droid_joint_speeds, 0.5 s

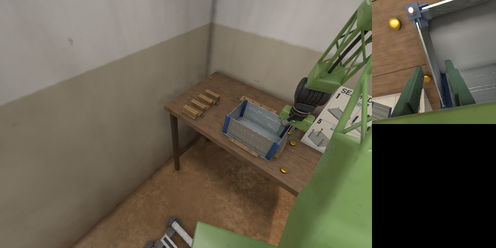R joints 7 27 132 0 21 -161, 617 -73 103, 0 0 -100, 45 89 0, 40. Torso joints 605. Camera 17 217 706, 66 19 -73, 28 -96 0

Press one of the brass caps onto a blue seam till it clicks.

[0.13, -0.18, 0.16, 0.18, 0.14, 0.00, 0.62, -0.001]
